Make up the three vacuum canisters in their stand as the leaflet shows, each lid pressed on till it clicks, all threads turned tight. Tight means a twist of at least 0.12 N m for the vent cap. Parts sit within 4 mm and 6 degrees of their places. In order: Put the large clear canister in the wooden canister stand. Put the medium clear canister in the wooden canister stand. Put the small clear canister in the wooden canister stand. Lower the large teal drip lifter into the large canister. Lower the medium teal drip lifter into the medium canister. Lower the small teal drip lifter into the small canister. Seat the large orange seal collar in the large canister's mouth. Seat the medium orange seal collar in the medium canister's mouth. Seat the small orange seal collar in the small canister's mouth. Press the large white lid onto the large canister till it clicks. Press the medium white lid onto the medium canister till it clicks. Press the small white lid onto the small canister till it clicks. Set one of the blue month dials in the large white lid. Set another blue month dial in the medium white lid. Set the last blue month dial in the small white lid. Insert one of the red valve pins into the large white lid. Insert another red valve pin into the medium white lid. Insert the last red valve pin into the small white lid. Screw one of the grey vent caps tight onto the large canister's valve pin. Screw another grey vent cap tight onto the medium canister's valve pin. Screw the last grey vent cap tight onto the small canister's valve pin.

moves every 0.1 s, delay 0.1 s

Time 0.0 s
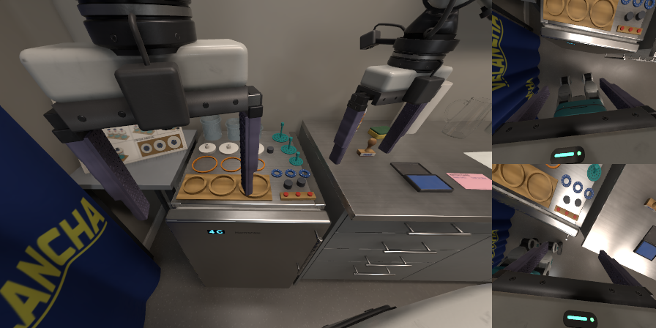C541 R562556321500600500596500528128e615496268 L480545282500600500596500528128e410493260 E484541

hold
B501500497
B503500489
B506500478
B509500466
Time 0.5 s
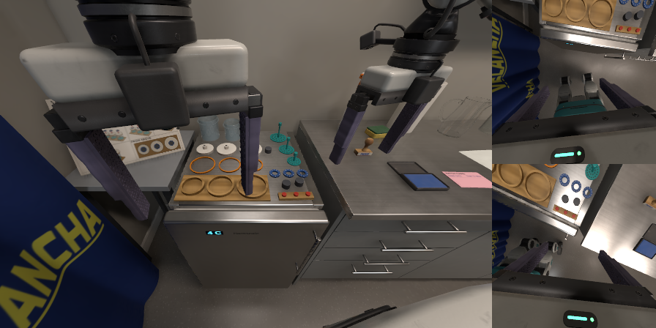C541 R562556321500600500596500528128e615496269 L480545282500600500596500528128e410493259 E484541

R501500500 B512499456
B515499448
L501500501 B517499440
B518499433
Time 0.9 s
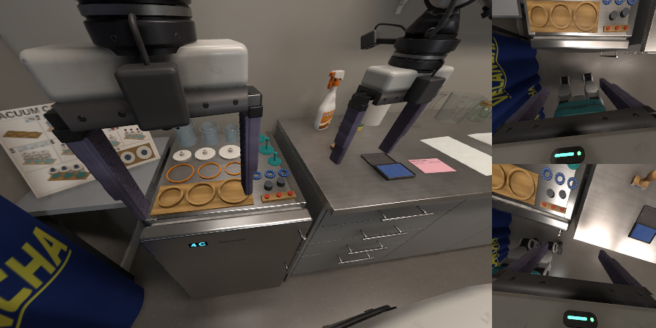C541 R562556320500600500596500528128e614497270 L480545282500600500596500528128e409493257 E484541

R501500500 L501500500 B519499429
B520499426
B521499424
B521498423
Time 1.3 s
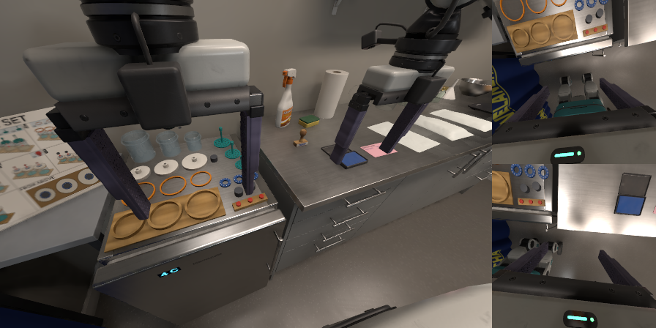C541 R562556320500600500596500528128e614497270 L481545282500600500596500528128e409493257 E484541

B520498425
B519499429
R500500499 B518499434
B516499441
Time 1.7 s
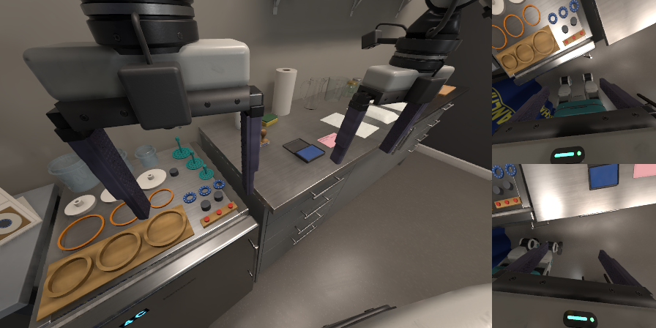C541 R562556320500600500596500528128e614497270 L481545282500600500596500528128e409493257 E484541

B514499449
R500500500 B512500457
L499500499 B509500467
B506500478
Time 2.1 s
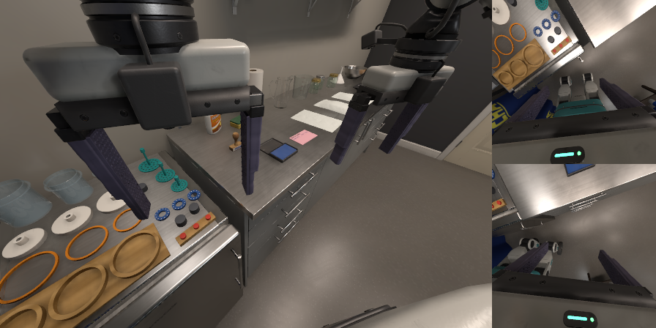C541 R562556320500600500596500528128e615497269 L481545282500600500596500528128e410493259 E484541

R499500500 B503500489
R499500500
L499500500
hold
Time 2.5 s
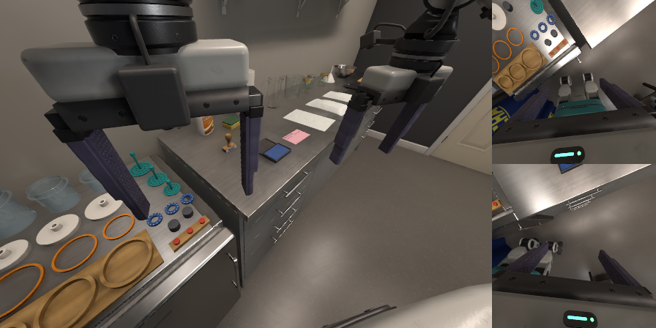C541 R562556321500600500596500528128e615496268 L480545282500600500596500528128e410493260 E484541

hold
hold
E509500
E532501
E565502
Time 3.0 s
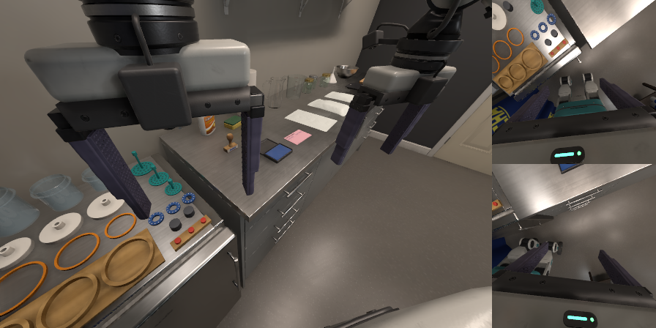C541 R564556319500600500597500526128e616496266 L481545282500600500597500526128e411493262 E485541

E597502
E621503
E634503
E632503
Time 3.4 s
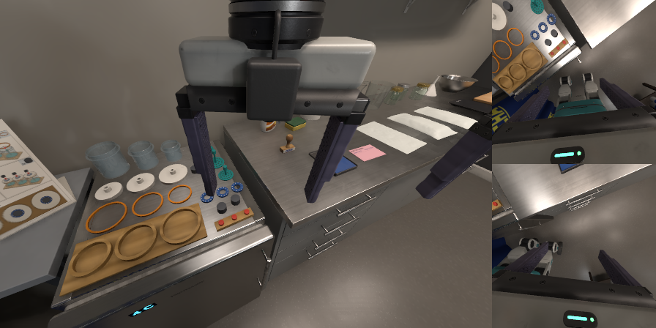C542 R600555276500600500597500476128e620496204 L511545283500600500597500476128e439492299 E514541

E617503
E589502
E553501
hold
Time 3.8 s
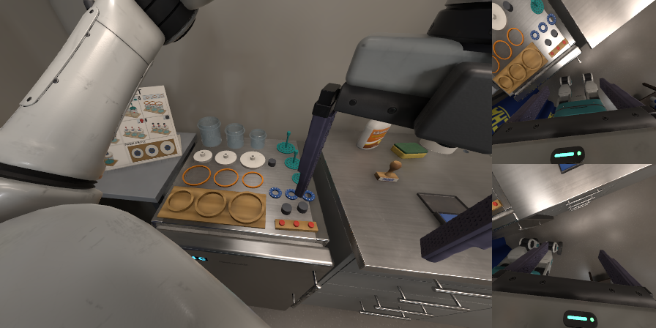C542 R612555230500600500580500439128e601496156 L532545273500600500580500440128e473492316 E537542

hold
hold
hold
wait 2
R498500509500501500500 L499486502499493500486
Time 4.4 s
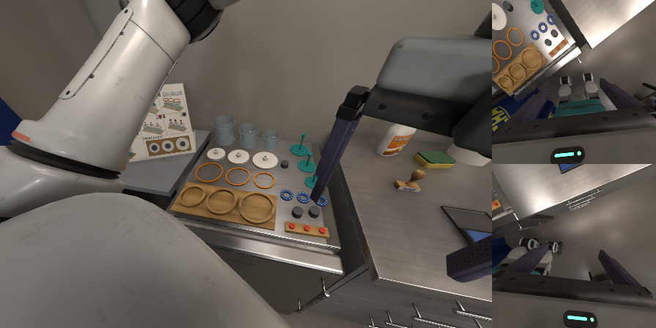C542 R612555224500600500576500435128e597496151 L535545271500600500576500435128e478492317 E540542

R495501518500503500500 L497474507499485501500
R491504528500505500500 L490474522498477501500
R490507535500507500500 L484480537497470501500
R492509530500506500500 L480489546497467501500e463501514
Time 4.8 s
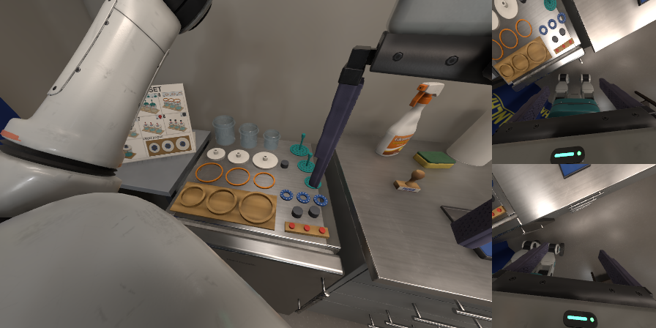C542 R610556231500600500573500432128e597491158 L533536275499600498588500453115e473489318 E540542

R495510519501504500500 L480497549497466501500e462504514
R498507507 L480500548497466501500e462508514
L480500548497467500500e464509512
L480500549497467500500e465510509
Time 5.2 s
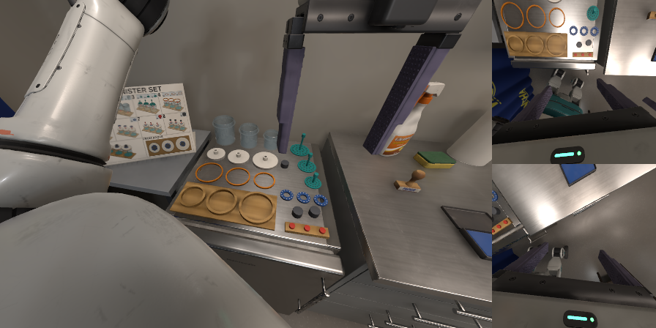C542 R607560240500600500569500427128e597487166 L524533296501600492600500504114e456491324 E540542

L481500550497466500500e468510506
L481501550497466499500e470510505
L481501550498467498500e471510504
L481501551499467498500e474510502
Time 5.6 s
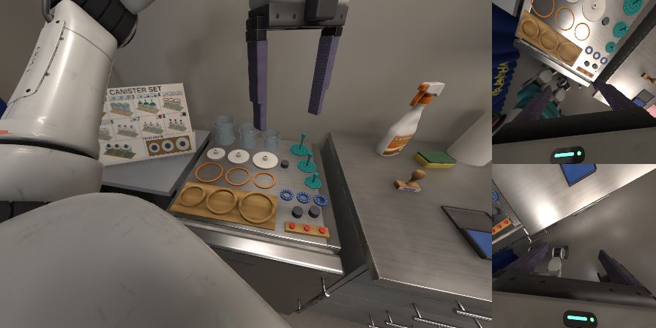C542 R607560240500600500569500427128e597487165 L515534318507599488585501553114e442496327 E540542

R500500500 L481502550499467498500e477509501
L481503550499467498500e480509501
L481504551499466497500e482509500
L481506552499466497500e485508500
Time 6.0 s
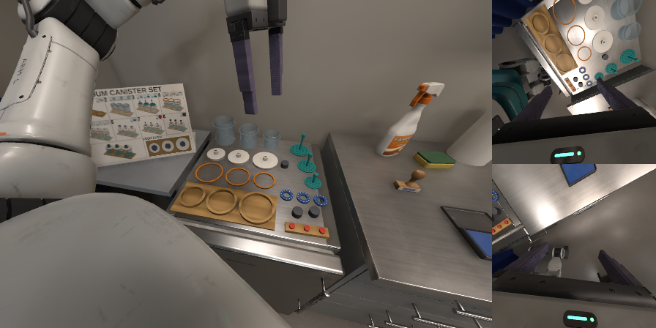C542 R607560240500600500569500427128e597487166 L507535341516598491547500588114e431501328 E540542

L481506552500467497500
L481507552501467497500
L481508552501466497500
L481510552502466497500
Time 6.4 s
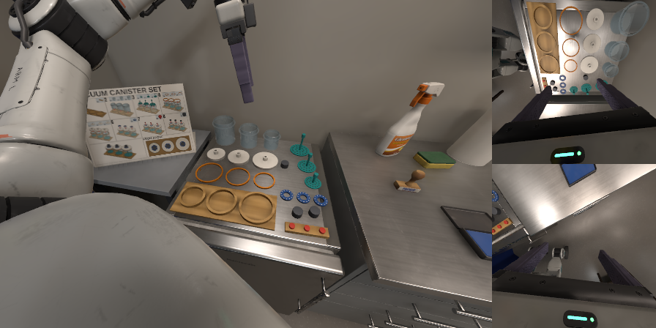C542 R607560240500600500569500427128e597487166 L498537364523597500496501600114e425504328 E540542

L480512551502467497500
L480514551502467497500
L480515551503466498500e502502501
L480518550503466498500e505501502
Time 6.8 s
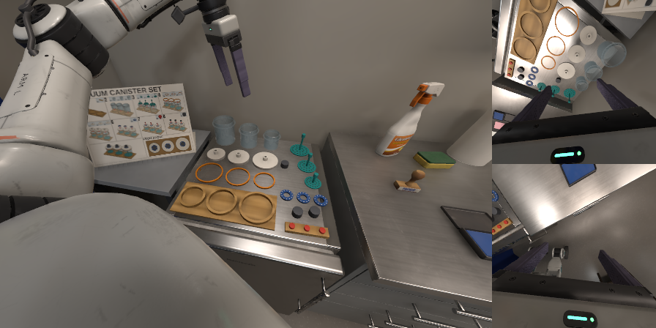C542 R607560240500600500569500427128e597487166 L488543390523596515441501581114e424508329 E540542

L481520549504467498500
L482525547504467499500
L482529545504466499500
L483534541505466499500
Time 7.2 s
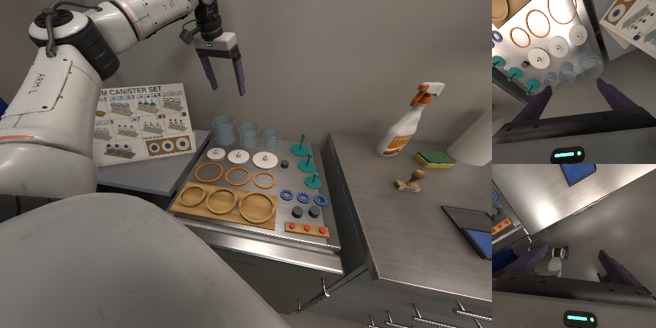C542 R607559240500600500569500427128e597487166 L480552409515595528412501547114e428509331 E540542

L485539536505466500500
L487544528505467500500
L490547521504468500500
L494543512504473501500
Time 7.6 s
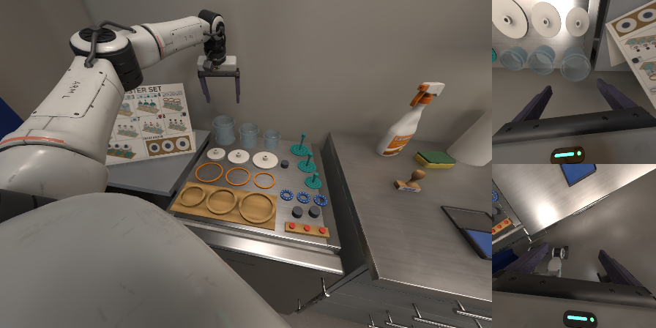C542 R607559240500600500569500427128e597487166 L472569424499593537400500496114e436515335 E540542

L498534505503479501500
L500518501502488501500
L501505500
L500500500
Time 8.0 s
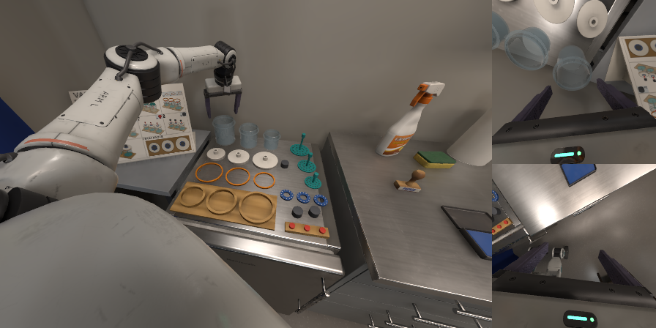C542 R607559240500600500569500427128e597487165 L470583428485591538407500464114e443520337 E540542

hold
hold
hold
L501507499
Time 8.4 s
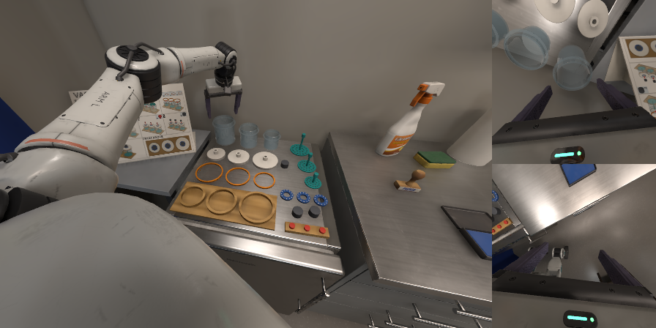C542 R607559240500600500569500427128e597487166 L470583428485591538407500464114e443520337 E540542

L501514498
L500516499
L499514500500500499500
L500510500
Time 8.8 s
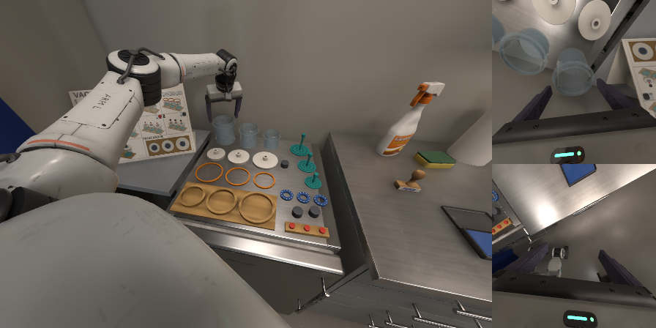C542 R607559240500600500569500427128e597487166 L470589427485591538407500464114e442522337 E540542

hold
L501501500
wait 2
L500500500500500500475
hold
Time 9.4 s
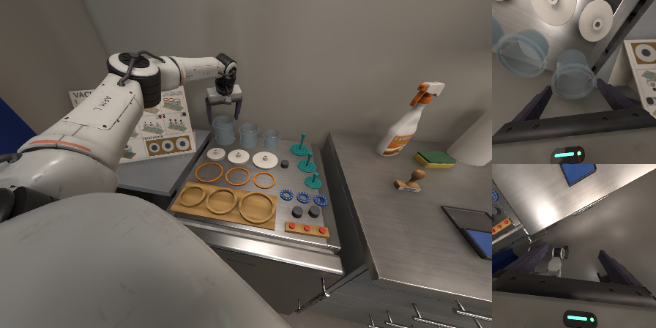C542 R607559240500600500569500427128e597487166 L470591427486591538407501464114e441523337 E540542

hold
hold
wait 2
L500498500
L500488500
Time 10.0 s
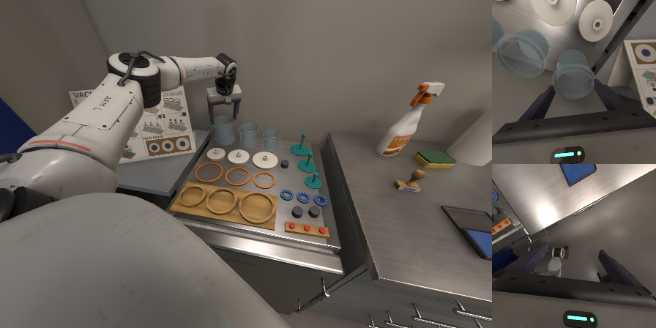C542 R607559240500600500569500427128e597487166 L470591427486591538407501464098e441523337 E540542

L500474500
L500461500
L501452499e508479496
L503450494
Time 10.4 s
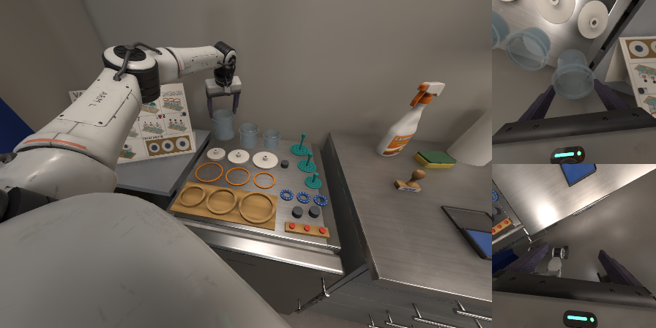C542 R607559240500600500569500427128e597487166 L470581427486591538407501464098e442519337 E540542

L505452487
L508461474
L512472463
L515483457
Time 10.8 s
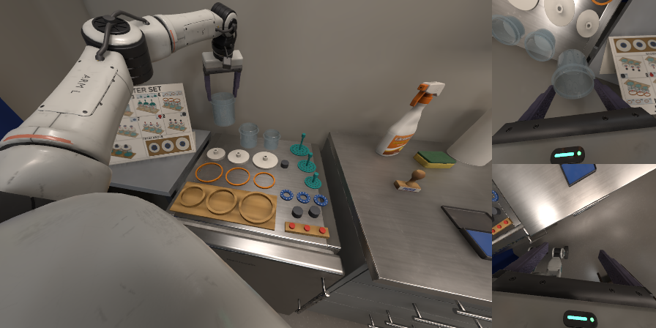C542 R607559240500600500569500427128e597487166 L473560421486591538407501464098e440509333 E540542

L516492453499500500500
L516498451
L517500451
L517501451e490493494
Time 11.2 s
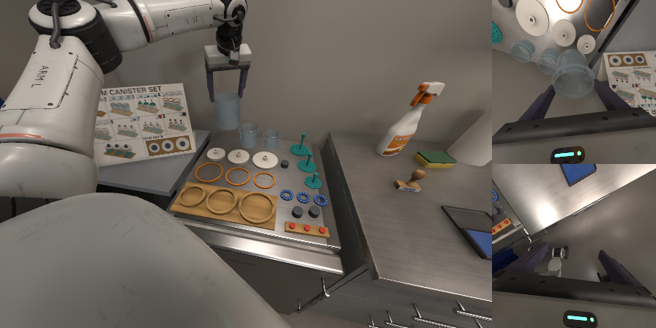C542 R607559240500600500569500427128e597487166 L479555401486591539407500464098e430505330 E540542

L517501451e494492495
L517501451e497493496
L517502451e501493497
L517504451e504493497
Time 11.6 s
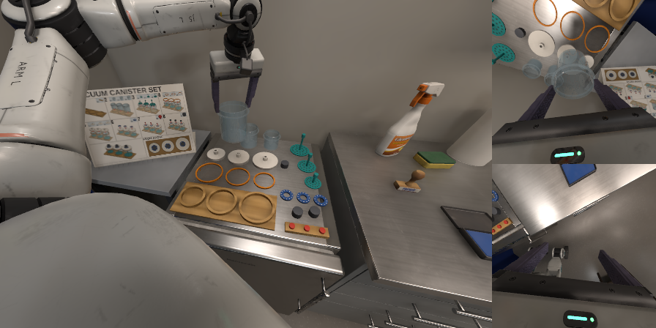C542 R607560240500600500569500427128e597487166 L487556379486591539407501464098e426502328 E540542

L518505451e507492498
L517507451e511491498
L517509451
L517512452
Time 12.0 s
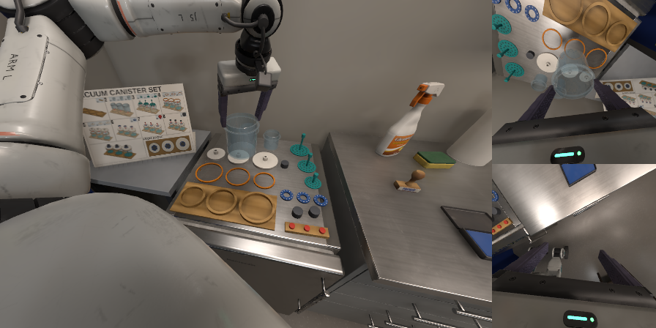C542 R607560240500600500569500427128e597487166 L494558358486591539407501464098e429498326 E540542

L517515453
L516520454
L515525457
L513533464e528497501
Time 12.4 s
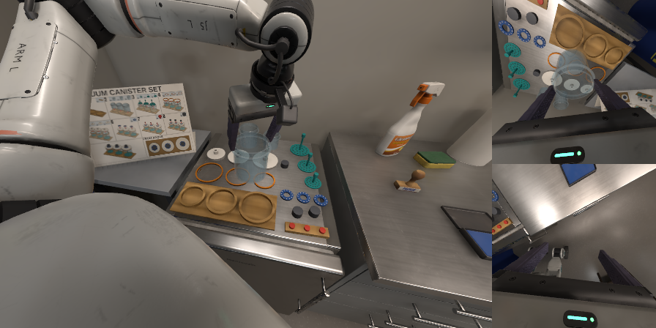C542 R607560240500600500569500427128e597487166 L502565335486591539407501464098e440494326 E540542

L510538471e528501502
L506535482e521506504
L503528491
L501516497
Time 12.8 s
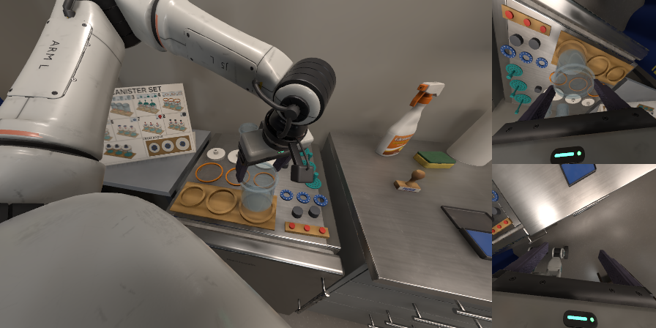C542 R607560240500600500569500427128e597487166 L505579325485591539407500464098e449495327 E540542

hold
hold
hold
L500501500
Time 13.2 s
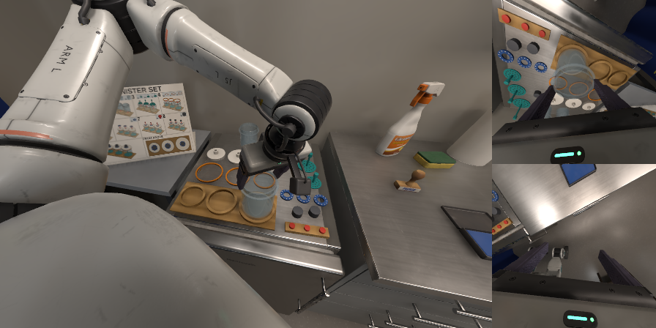C542 R607559240500600500569500427128e597487166 L505583324486591538407500464098e451497328 E540542

L500504500
L500506500
L501506500
L500506500
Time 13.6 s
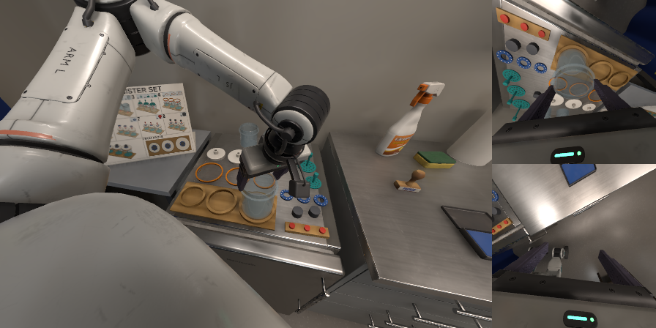C542 R607559240500600500569500427128e597487166 L505585324486591538407500464098e451497328 E540542

L500506500
L500507500
L500507500
hold
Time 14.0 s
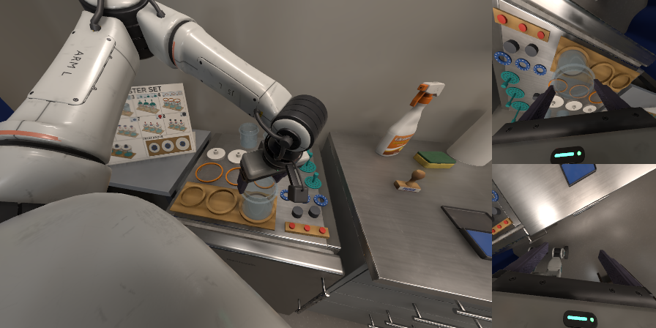C542 R607559240500600500569500427128e597487166 L506588324486591538407500464098e452499329 E540542

hold
hold
L500501500500500500512
hold
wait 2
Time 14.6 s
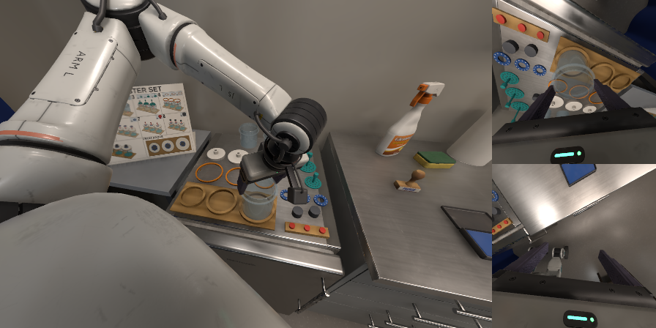C542 R607559240500600500569500427128e597487166 L506589324486591538407500464098e453499329 E540542

hold
hold
L500494501
L500483502
